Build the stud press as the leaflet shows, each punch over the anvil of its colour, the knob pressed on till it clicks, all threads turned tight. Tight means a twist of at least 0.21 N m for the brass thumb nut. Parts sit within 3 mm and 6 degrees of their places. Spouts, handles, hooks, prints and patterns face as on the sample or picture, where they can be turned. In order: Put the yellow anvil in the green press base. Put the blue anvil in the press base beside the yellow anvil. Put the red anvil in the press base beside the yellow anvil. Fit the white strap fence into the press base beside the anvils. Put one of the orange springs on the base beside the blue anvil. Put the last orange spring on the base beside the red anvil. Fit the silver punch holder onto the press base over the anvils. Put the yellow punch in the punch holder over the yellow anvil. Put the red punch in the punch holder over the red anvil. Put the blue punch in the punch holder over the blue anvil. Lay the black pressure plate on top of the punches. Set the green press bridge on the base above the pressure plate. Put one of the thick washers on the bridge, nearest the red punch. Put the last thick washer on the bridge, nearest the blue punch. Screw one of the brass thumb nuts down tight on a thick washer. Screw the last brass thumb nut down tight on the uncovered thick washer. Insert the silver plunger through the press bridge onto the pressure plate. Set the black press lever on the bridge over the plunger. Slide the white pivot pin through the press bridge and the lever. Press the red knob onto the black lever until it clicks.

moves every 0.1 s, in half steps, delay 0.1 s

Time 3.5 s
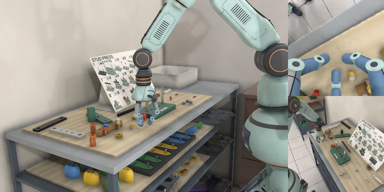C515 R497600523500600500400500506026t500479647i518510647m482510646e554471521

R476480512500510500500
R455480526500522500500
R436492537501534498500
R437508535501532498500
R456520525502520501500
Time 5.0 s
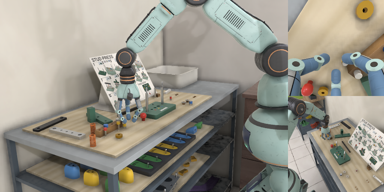C515 R482599532501600500412500547026t500479647i518510647m482510646e547479525

R495494502500550500500
R495494502500554500500
R495496502500554500500
R495498502500554500500
R496498500500554500500
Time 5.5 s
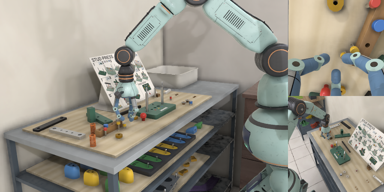C515 R480598533501600500446500584026t500479647i518510647m482510646e547479525

R496498500500554500500
R495498502500554500500
R496498503500554500500
R496498503500554500500
R496498500500554500500
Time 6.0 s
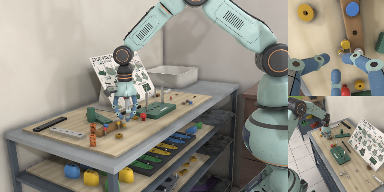C515 R479598533501600500494500600026t500479647i518510647m482510646e547479525

R496498500500554500500
R495498502502554501500
R495498502502554501500
R495500502500554500500
R495500502500554500500
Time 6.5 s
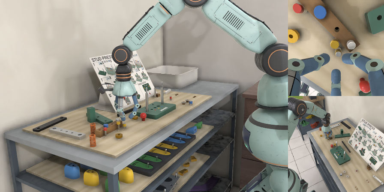C515 R478597533501600501540499592026t500479647i518510647m482510646e546480525

R495498502500554500500
R495498502500554500500
R495500502500554500500
R493500501500554500500
R493500501500554500500
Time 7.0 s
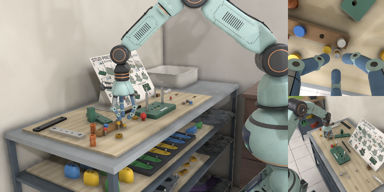C515 R476597534501600500583499556026t500479647i518510647m482510646e545481526

R494502504500552500500
R494504504500550500500
R495504502500542500500
R496504500500530500500
R497504501500516500500
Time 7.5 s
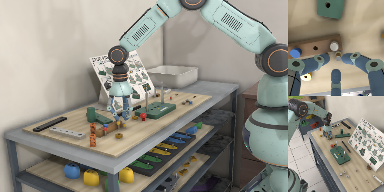C515 R475598534501600500598499521026t500479647i518510647m482510646e544483526

R500502500500506500500
R500500500
hold
Rt500502500
Rt500524493
Rt500535479
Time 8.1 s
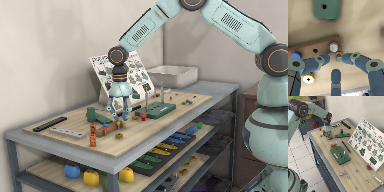C515 R475598534501600500598499520017t500492644i518510647m482510646e544483526

Rt500537468
Rt500529466
Rt500516477
Rt500508488
Rt500501493
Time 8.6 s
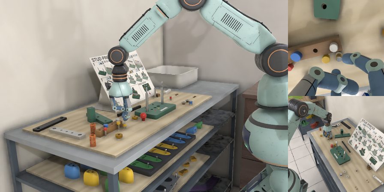C515 R475598534501600500598499520031t500529605i518510647m482510646e544483526

hold
hold
R501510498502498501500t500499498
R502522496t500499498
R502528496502498501500t500499497
R501528498t500500497
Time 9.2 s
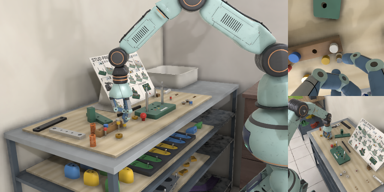C515 R475601534501600501598499521030t500527600i518510647m482510646e543484526

R500526500t500500498
R500522500
R500514500
Rt500500501
hold
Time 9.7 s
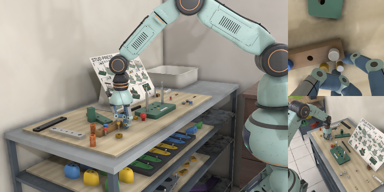C515 R475607534501600501598499521030t500527598i518510647m482510646e541487526

Rt500500502
Rt500501502
Rt500501502
Rt500501502
R500502500t500500502
Rt500500501
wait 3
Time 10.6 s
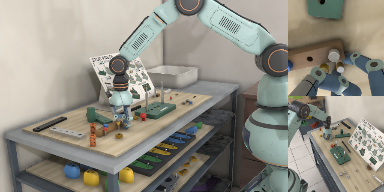C515 R475607534501600501598499521031t500528602i518510647m482510646e541487526

Ri491495498m509495498
hold
Ri491495498m509495498
Ri490495497m509495498
Ri489496496m510496497
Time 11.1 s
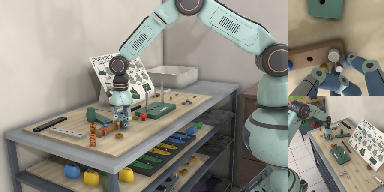C515 R475607534501600501598499521022t500528602i513506646m487506646e541487526

Rm511497496
Ri490498496m511499496
Rt500500499
Rt500500498
hold
hold
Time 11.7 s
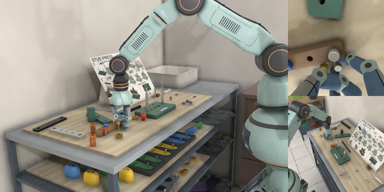C515 R475607534501600501598499521021t500528601i513505647m488504647e541487526

R500492500
R500482500
R500478500
R500482500
R500488500
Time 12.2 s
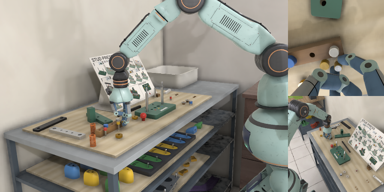C515 R475603534500600501598499521021t500528600i513505647m488504647e542485526

hold
hold
hold
R512482506
R528466516500498500500
R552462534500496500500
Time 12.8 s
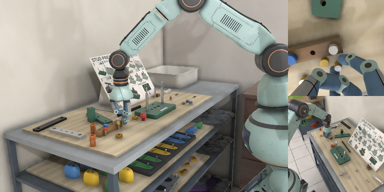C515 R477600535500600501598499521021t500528600i513505647m488504647e546481526

R573466546499496497500
R582472555499494497500
R583480561500492500500
R583488565501492498500
R581494571499492497500
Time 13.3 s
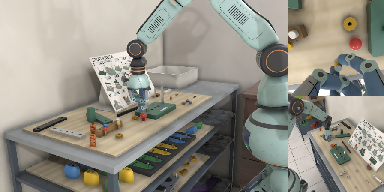C515 R499592551501600501596499528021t500528600i513505647m488504647e560468532

R576500575499492497500
R568504582501492498500
R553510590501492498500
R533518593501492498500
R502528589500494500500
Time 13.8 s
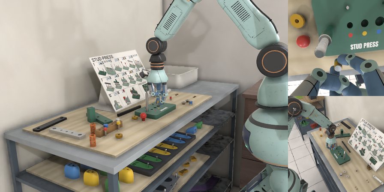C515 R516594574501600500594499535021t500528600i513505647m488504647e565467542

R475530579500496500500
R465526559
R467518535
R481508515502498501500
R494502504
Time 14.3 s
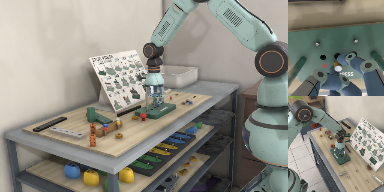C515 R509600587502600500593499538021t500528600i513505647m488504647e559476550

hold
hold
R503504499
R503506499498502499500
R503504499
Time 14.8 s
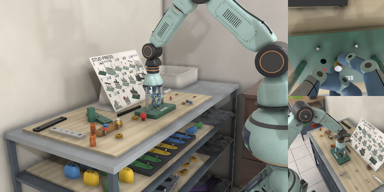C515 R510600587501600500593499538021t500528600i513505647m488504647e559476550

hold
hold
hold
R500504500503500499500
R500508500
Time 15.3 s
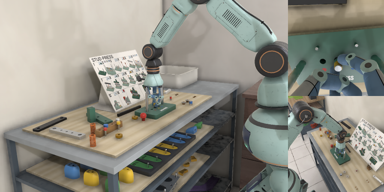C515 R510601587502600500593498537021t500528600i513505647m488504647e559476550

R500508500
R500508500
R500510500
R500512500t500500501
hold
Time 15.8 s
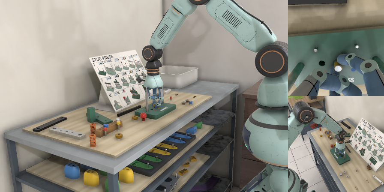C515 R510602587502600501593498537020t500528601i513504646m488504646e558477551

Rt500500502m508500497
R498512499t500500501i491499497
Rt500499498m508500498
Ri492499497
R500506500
R500502500500500500500
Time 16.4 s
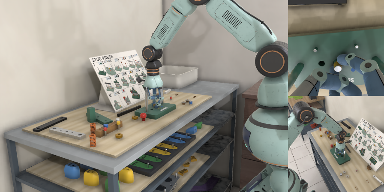C515 R510602587502600501593498537020t500527600i513504646m488504646e558477551

hold
hold
Rt500501501i507504500m493504500
Ri506504499m494504499
Rt500501502i506504499m494504499
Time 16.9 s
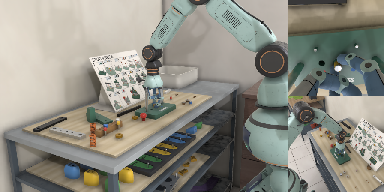C515 R510602587502600501593498537023t500528600i515505646m486505646e558477551

Ri506504499m493504499
Rt500499499i505503501m491505501
Ri501500501m496502501
Rt500499498i499500502m501500502
Ri496499502m507497501
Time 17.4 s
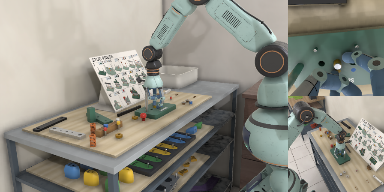C515 R510602587502600501593498537034t500527600i521509646m478510646e558477551

Ri494498501m507498501
Rt500500501i494498501m507498501
Ri495499500m502499500
Rt500501502i498500499m498500500
R501502498t500501502i500501498m496501499
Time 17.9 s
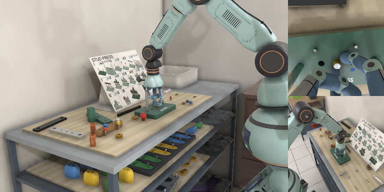C515 R510602588502600501593498537026t500527600i516507648m485507647e558476550

R501488498t500501502i505503499
R500470500i504502499m497502500
R509460496i502501500m499502500
R522454489i500501500m500502500
R536448478i499501501m501501500
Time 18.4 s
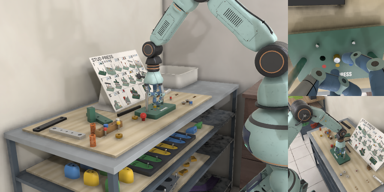C515 R512594586502600501593498537032t500529602i519510646m481510646e562471548

R550446469
R553452467
R552462468
R541480474
R527496482
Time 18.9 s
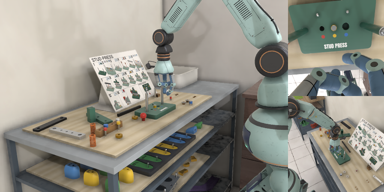C515 R524583578501600501593498537031t500529602i518510647m482510647e575460539

R513502493
hold
hold
hold
B500500499
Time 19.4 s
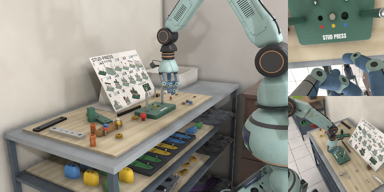C515 R526583577502600501593498537031t500529602i518510647m482510647e576459539

B503496490
B507489474
R499502502 B510482457
R500502504500500500500 B513477445
B515474438
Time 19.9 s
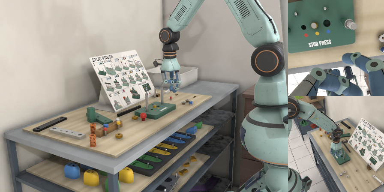C515 R534583598502600501597498523031t500529603i518510647m482510647e577459550

B515474438
B514476442
B512481453
B508487468
R499500497 B503494486
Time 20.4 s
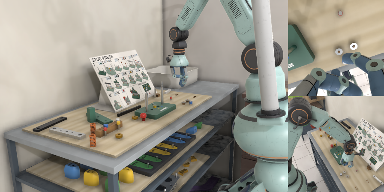C515 R546583622502600500600498506031t500529602i518510647m482510647e581459569

hold
hold
hold
hold
hold
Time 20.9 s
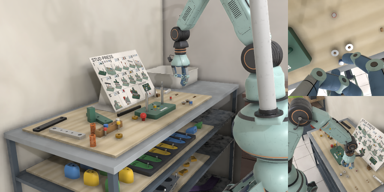C515 R546583622502600500600498506031t500529602i518510647m482510647e581459570

hold
hold
hold
R512502490499494497500t500491516i499500500m501500500
R523508481497486492500t500456541i501501500m499501500
R531522475497474487500t500454540
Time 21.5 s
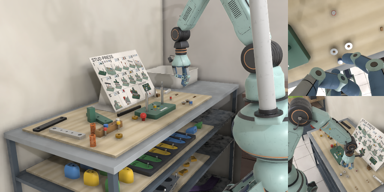C515 R549584620505600500599495511023t500517621i518511647m482510646e581459569

R533538472496464482500t500464524
R533548472494462481500t500483507
R529550474493464483500
R520544483495472488500t500496502
R512536490497484492500
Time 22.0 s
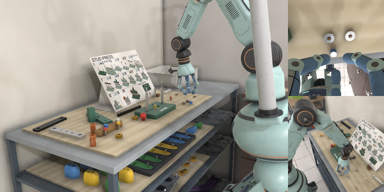C515 R557596613520598499588482543028t500479646i519511647m481511647e576463573

R505520496497494496500
R501506498
R500498500500500500500
hold
R500502500
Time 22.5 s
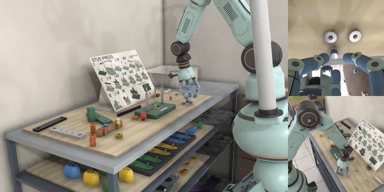C515 R557598612521598498588482545028t500478647i519511647m481511647e574464574

R501514498502500501500
R501528498
R501532498
R498528499
R500516500
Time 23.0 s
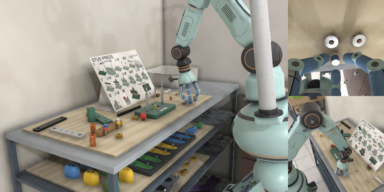C515 R557604612521598499588482545028t500478647i519511647m481511647e572467577

R500506500
hold
hold
Rt500506500i495497500m504498500
hold
Rt500506500i495497500m504498500
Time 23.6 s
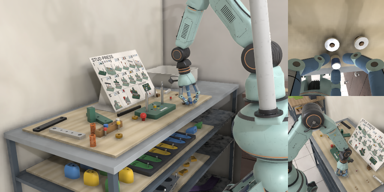C515 R557605612521598499588482545020t500483647i516509647m484509647e571468577

Rt500506500i495497500m505498500
Rt500506500i495497500m504498500
Rt500506500i495497500m504497500
Rt500504498i495497497m504497498
Rt500508495i489493493m511494494
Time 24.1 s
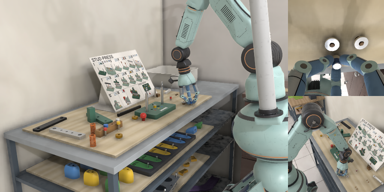C515 R557605612521598499588482545013t500487648i513508648m486508647e571468577

Rt500513492i483490488m516490489
Ri483490489m517491489
Rm516491490
Rm516492491
hold
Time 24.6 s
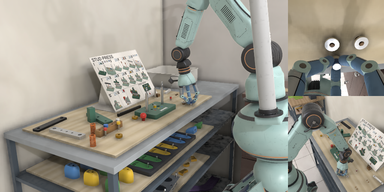C515 R557605612521598499588482545011t500488647i512507647m487507646e571468577

hold
R500490500
R500482500
R500478500
R500482500
R500490500
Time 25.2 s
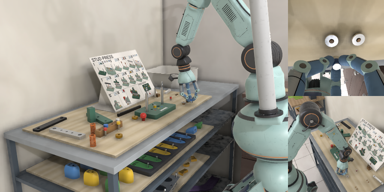C515 R557601612521598499588482545011t500488647i512507647m487507646e573465575

R500496500
hold
hold
R492484489
R480468478
R465450467502500501500
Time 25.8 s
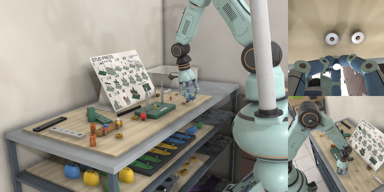C515 R555597609521598499588482545011t500488647i512507647m487507646e574463572

R454440463
R444434460501500503500
R437432461
R435436464498500504500
R431440464
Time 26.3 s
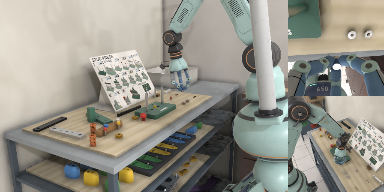C515 R541581600519598501588483545011t500488647i512507647m487507646e578457560

R423446465498500504500
R420458468
R418490471500502504500
R421524479
R443560493498500504500
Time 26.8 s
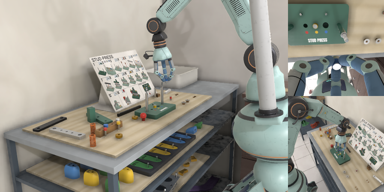C515 R518573591516599500589485544011t500488647i512507647m487507646e571460558

R469586504
R489594512500500504500
R500586513500500504500
R503568511
R504546506
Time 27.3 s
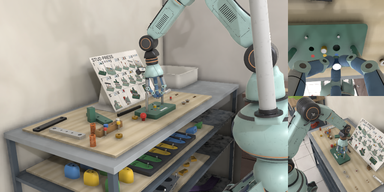C515 R514596593514599499589488544011t500488647i512507647m487507646e559470565

R503522504
hold
R502500501
hold
Ri483492490m516493491
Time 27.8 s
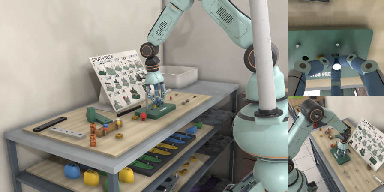C515 R514599594514599500589488544011t500488647i512507647m487507646e558471566

R500504500
R499508497
R499510497
R500508500
R500508500
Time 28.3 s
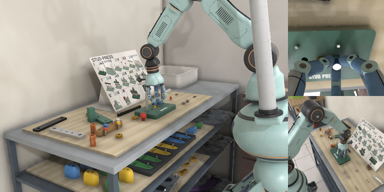C515 R514601594514599500589488544011t500488646i512507647m487508646e557472567

R500510500
hold
hold
Rt500509496i487493493m512494494
Rt500503499i496498498m504498498
Rt500499500i501500500m499500500
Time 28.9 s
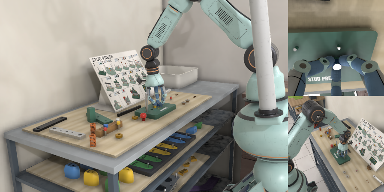C515 R514602594514599500589488544012t500488646i512508647m487508646e556473567

Rt500497500i503501500m498501500
Rt500495500i504502500m496502500
Rt500495500
Rm498501500
Rt500496501m501499500
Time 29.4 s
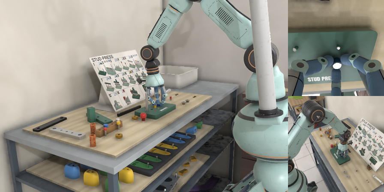C515 R514602594514599500589488544020t500485645i516510647m483510646e556473567

hold
hold
R500484500t500496502m501500500
R499464497
R496444494t500498500
R495428493498500499500m499500500
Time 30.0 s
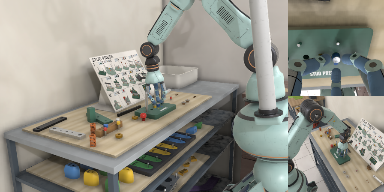C515 R514593593514599500589488544023t500480647i517510647m484510646e559469565

R494414495496500498500t500500499
R496404500495502497500
R501400516494502499500
R509410534494500499500
R523440561492500498500
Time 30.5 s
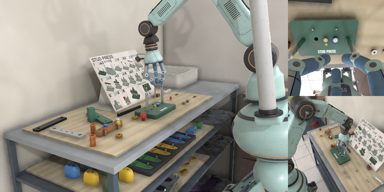C515 R514569596514599495589489544023t500480646i517510647m483510647e570461561

R530476581492502498500
R536510588491502500500
R538536589493500501500
R538552584493500501500
R537562577494500504500
